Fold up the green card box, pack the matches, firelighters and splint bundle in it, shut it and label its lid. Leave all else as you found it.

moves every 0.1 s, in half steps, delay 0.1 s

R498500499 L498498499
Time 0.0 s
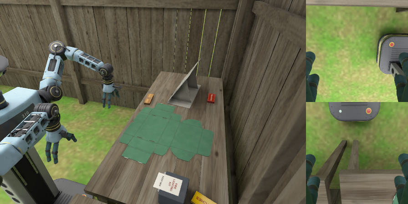C533 R390658392500600500529500596112t519434631i519566631m481566631r481434631e379604316 L427660497500600500471500404111t519566631i519434631m481434631r481566631e356580512

B501502500
B504508499
L498500499 B507516498
B511524496
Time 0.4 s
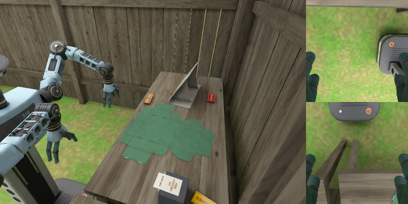C533 R390658392500600500529500596112t519434631i519566631m481566631r481434631e380604317 L428659497500600500471500404111t519566631i519434631m481434631r481566631e357580514

B514531495
B518537495
B521543494
R498498499 B523549493
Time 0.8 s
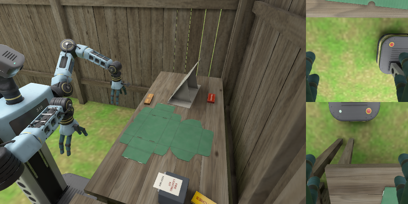C533 R402658404500600500531500595112t519434631i519566631m481566631r481434631e388604327 L440660508500600500469500405111t519566631i519434631m481434631r481566631e368580524

B525554492
B527557492
B528560492
B529562491
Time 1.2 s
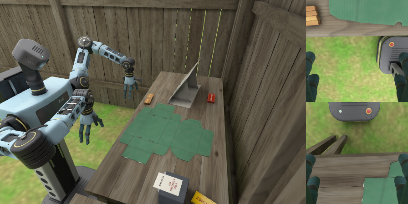C533 R419658422500600500533500594112t519434631i519566631m481566631r481434631e403604344 L461660525500600500467500406111t519566631i519434631m481434631r481566631e388580541

B530563491
B530562491
B529561491
B528559491
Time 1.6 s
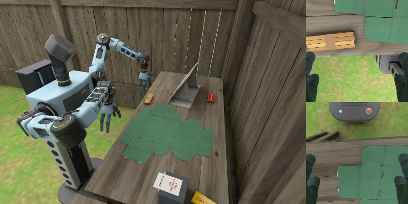C533 R441658441500600500536500593112t519434631i519566631m481566631r481434631e422604364 L485660543500600500465500407111t519566631i519434631m481434631r481566631e412580561

B526556492
B524552493
B522547493
B520541494
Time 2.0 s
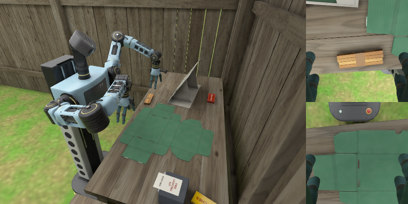C533 R457658456500600500538500593112t519434631i519566631m481566631r481434631e439604381 L503660557500600500463500407111t519566631i519434631m481434631r481566631e434580579

B517535495
B513529496
B509521497
B506513498
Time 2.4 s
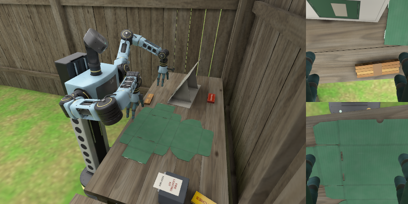C533 R471658468499600500539500592112t519434631i519566631m481566631r481434631e451604392 L519660568500600500461500408111t519566631i519434631m481434631r481566631e448580590

B503506499
hold
hold
hold
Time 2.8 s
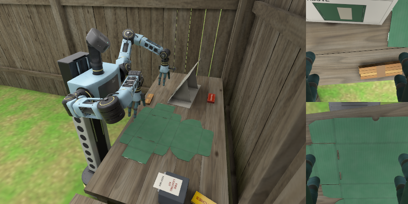C533 R472658469500600500540500592112t519434631i519566631m481566631r481434631e453604395 L521660569500600500461500408111t519566631i519434631m481434631r481566631e452580593

hold
hold
R498494500 L498494500
R497486497e500488500 L497484497e502488500
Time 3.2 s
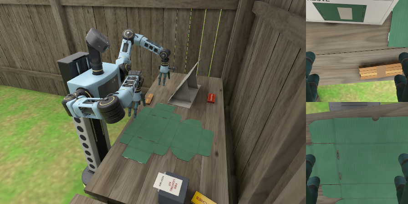C533 R472658469500600500540500592112t519434631i519566631m481566631r481434631e453604395 L521660570500600500461500408111t519566631i519434631m481434631r481566631e452580593

R497474497e500474500 L497472497e502474500
R496462499e500462500 L496460499e502460500
R498450500e500452500 L498450500e502452500
R498438500e500444502 L498438500e500446500
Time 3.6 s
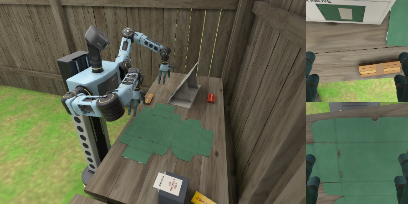C533 R472654469500600500540500592112t519434631i519566631m481566631r481434631e453601395 L521655569500600500461500408111t519566631i519434631m481434631r481566631e452577593

R498434500e500440502 L498432500e500444500
R496434499e500440502 L496432499e500442500
R496438499e500442500 L496436499e500442500
R496440499e500442500 L498440500e502442500
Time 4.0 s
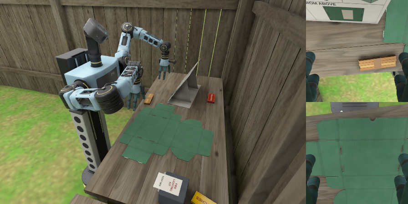C533 R472644469500600500540500592112t519434631i519566631m481566631r481434631e453592395 L521645570500600500461500408111t519566631i519434631m481434631r481566631e451568593

R498442500e500442500 L498442498e502442500
R498442500e500442500 L498440498e502442500
R498440500e500442500 L496440499e502442500
R496442499e500442500 L496442499e502442500
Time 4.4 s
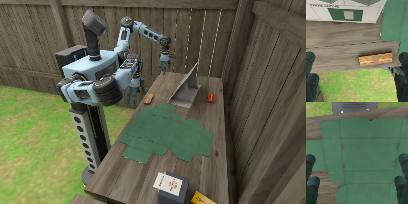C533 R472634469500600500540500592112t519434631i519566631m481566631r481434631e453582395 L521636569500600500461500408111t519566631i519434631m481434631r481566631e451559593

R496442499e500442500 L496440499e502442500
R497442497e500442500 L498440500e502442500
R498440498e500442500 L498438500e502442500
R498440498e500442500 L498440500e502442500
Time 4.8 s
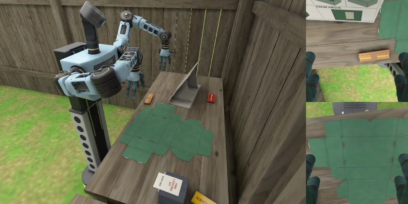C533 R472625469500600500540500592112t519434631i519566631m481566631r481434631e453573395 L521626570500600500461500408111t519566631i519434631m481434631r481566631e451550593

R498440500e502442500 L497440497e502442500
R496442499e502442500 L497442497e502442500
R496442499e502442500 L496442499e502442500
R496442499e502442500 L496442499e502442500
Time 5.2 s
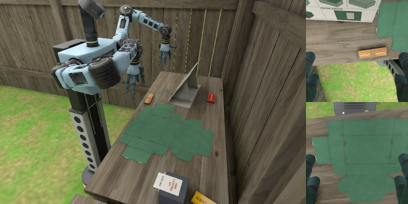C533 R472616469500600500540500592112t519434631i519566631m481566631r481434631e453564395 L521617569500600500461500408111t519566631i519434631m481434631r481566631e451540593

R496440499e500442500 L496438499e502442500
R498440500e500442500 L496438499e502442500
R498442500e500442500 L498440500e502442500
R498448500e502446500 L498448500e504444501
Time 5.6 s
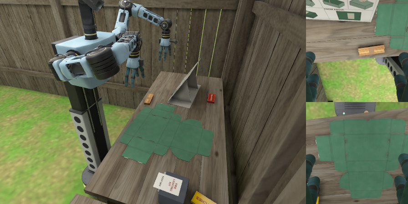C533 R472606469500600500540500592112t519434631i519566631m481566631r481434631e453555395 L521608569500600500461500408111t519566631i519434631m481434631r481566631e451531593

R496460499e502452500 L498458500e506450501
R496472499e502466500 L497472497e506464501
L497484497
hold
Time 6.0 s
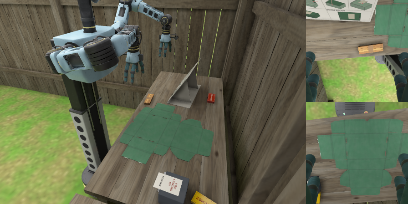C533 R472600469500600500540500592112t519434631i519566631m481566631r481434631e453547395 L521602569500600500461500408111t519566631i519434631m481434631r481566631e452523593

hold
hold
hold
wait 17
R507536497t500508500i500492500m500492500r500508500 L480526477t500492500i500509500m500509500r500492500
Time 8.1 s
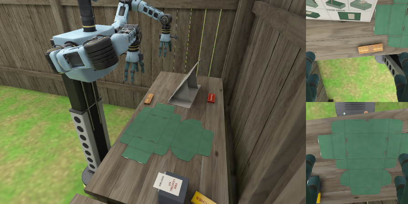C533 R472600469500600500540500592112t519434631i519566631m481566631r481434631e453546395 L521601569500600500461500408111t519566631i519434631m481434631r481566631e452522593

R515568497t500512500i500488500m500488500r500512500 L468548460t500488500i500512500m500512500r500488500
R513568497t500511500 L468548460t500488500i500512500m500512500r500488500
Rt500511499i500489499m500489499r500511499 Lt500489500i500511500m500511500r500489500
Rt500511500i500489500m500489500r500511500 L489510487t500489500i500511500m500511500r500489500
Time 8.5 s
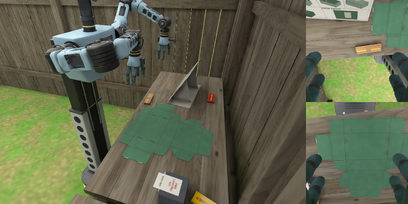C533 R474607469499600500540501592095t519445631i519556632m481556632r481444632e455549395 L518607565500600500461500408095t519555631i519444631m481444631r481556631e453522593

Rt500511495i500489497m500489497r500511497 Lt500489495i500511497m500511497r500489497
R496500499t500513488i500488490m500488490r500512490 Lt500489490i500511492m500511492r500489493
Rt500517483i500486486m500486486r500514486 Lt500484483i500513486m500513486r500487486
Rt500514484i500484483m500484483r500516483 Lt500486484i500516483m500516483r500484483
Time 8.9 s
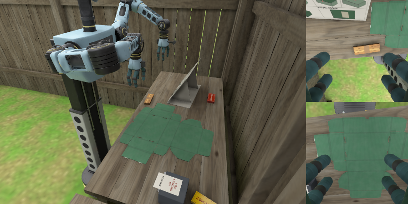C533 R475609469500600500540500592069t519458627i519544629m481544629r481456629e455550395 L517608564500600500461500408069t519542627i519456629m481456629r481544629e453522593

Rt500510489i500487487m500487487r500513487 Lt500488488i500513486m500513486r500487486
R497498497t500508493i500490490m500490490r500510490 L497498497t500491492i500510489m500510489r500490489
R495498497t500509497i500492494m500492494r500508494 L495498497t500491496i500508493m500508493r500492493
Rt500506498i500492496m500492496r500508496 Lt500492498i500508496m500508496r500492496
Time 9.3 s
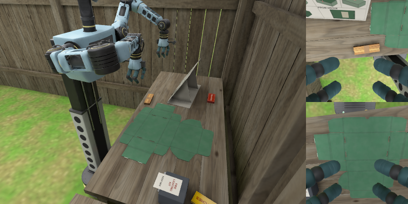C533 R475609469500600500540500592037t519474611i519527613m481527613r481473613e455551395 L517608564500600500461500408037t519526611i519472613m481472613r481528613e453522593

Rt500505499i500493498m500493498r500507498 Lr500492498
Rt500505498i500495497m500495497r500505497 L496498499t500495498i500505497m500505497r500495497
Rt500502500i500497500m500497500r500503500 Lt500499500i500504500m500504500r500496500
Rt500504498i500494497m500494497r500506497 Lt500497498i500506497m500506497r500495497
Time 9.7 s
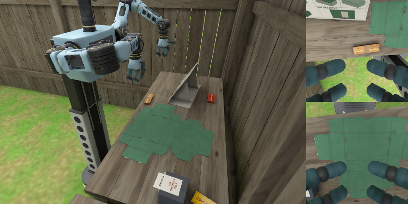C533 R474609469500600500540500592023t519480609i519520609m481520609r481480609e455550395 L516608564500600500461500408023t519519609i519479609m481479609r481521609e453522593

Rt500499501i500500501m500500501r500500501 Lt500501501i500501501m500501501r500499501
R498500500i500500501m500500501r500500501 Li500500501m500500501
R505502505502496498500
R515506514505492495500e509522506
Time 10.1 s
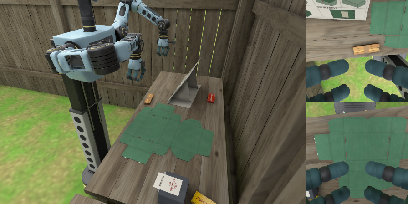C533 R475609469500600500540500592018t519483608i519517608m481517608r481483608e455550395 L516608564500600500461500408018t519517608i519483608m481483608r481517608e453522593

R531512525510486490500e514548509
R548518535514482485500e519576515
R564524545519480480500e518600518 Le502498500
R577532550522480476500e515624526
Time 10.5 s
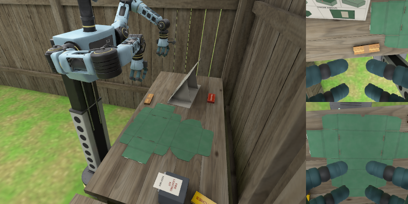C533 R478610471502600503535496594020t519482609i519518609m481518609r481482609e456556396 L516608564500600500461500408019t519518609i519482609m481482609r481518609e453522593

R585540550522484474500e507644534
R593550543522488474500e493658541
R594564531518496475500e478668553
R589584514513504478500e459672563
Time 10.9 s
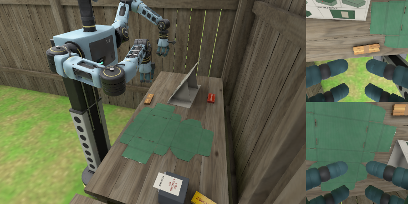C533 R493617480514598516523481595020t519482609i519518609m481518609r481482609e458577401 L516608564500600500461500408019t519518609i519482609m481482609r481518609e452522593

R577608493505510485500e439670571
R555632473497516493500e421660577
R528652457491520502500e408644582
R495666448483520513500e399626584
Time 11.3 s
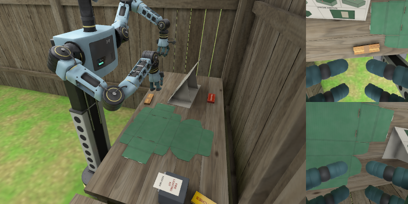C533 R507631482522595521523474594020t519482609i519518609m481518609r481482609e451603411 L516608564500600500461500408019t519518609i519482609m481482609r481518609e452522593

R465672443479518520500e398606582
R440666446476514525500e401584578
R424650453477510528500e409564570
R420626462480506526500e421546560
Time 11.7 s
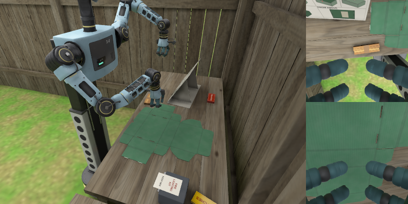C533 R505657473515598511534484593020t519482609i519518609m481518609r481482609e436621424 L516608564500600500461500408019t519518609i519482609m481482609r481518609e452522593

R427598469483504523500e439532546
R445564480488502516500e458520532
R466536488
hold
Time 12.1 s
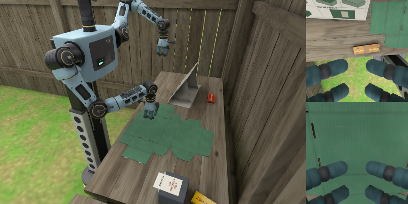C533 R493675468502600502538498592020t519482609i519518609m481518609r481482609e425628432 L516608564500600500461500408019t519518609i519482609m481482609r481518609e453522593

hold
hold
hold
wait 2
L497500495498500500500
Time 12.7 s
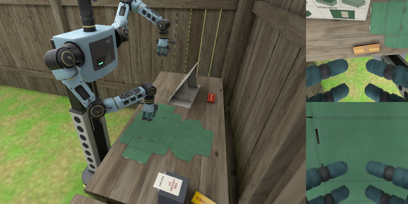C533 R492677467500600500538500592020t519482609i519518609m481518609r481482609e423628433 L516608564500600500461500408019t519518609i519482609m481482609r481518609e453522593

L497508477490496500500e508504502
L499524438471486502500e521514507
L502540390447472507500e538530515
L505550339422452511500e553548522
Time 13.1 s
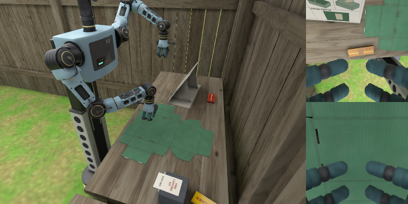C533 R492677467500600500538500592020t519482609i519518609m481518609r481482609e423628433 L516610558499600491464492407019t519518609i519482609m481482609r481518609e454522593

L513546302402428519500e563568528
L525538284386400532500e571590532
L544532295382372550500e573612531
L560542329389346574500e572632526
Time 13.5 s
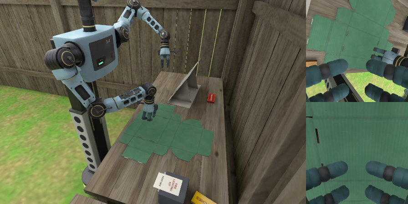C533 R492677467500600500538500592020t519482609i519518609m481518609r481482609e423628433 L519618527502582443504443418019t519518609i519482609m481482609r481518609e463531597

L566574379405326598500e560648524
L549624435428316619500e548660515
L502680480455318639500
L432722510482330656500
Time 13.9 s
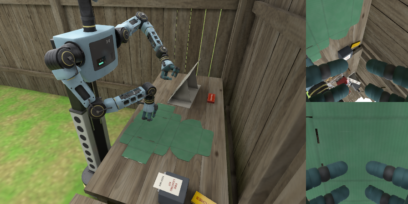C533 R492677467500600500538500592020t519482609i519518609m481518609r481482609e423628433 L530629507534554423582443496019t519518609i519482609m481482609r481518609e474552600

L356732519503352661500
L295710518518378658500
L262664511527408645500e480620481
L264612503529434627500e475600482
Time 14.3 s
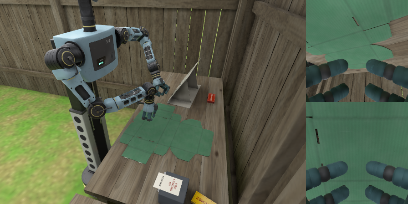C533 R492677467500600500538500592020t519482609i519518609m481518609r481482609e423628433 L510664510527582450572517567019t519518609i519482609m481482609r481518609e476576599

L297566500526458602500e475578484
L355534499519476572500
L416514498
L459504499506496520500
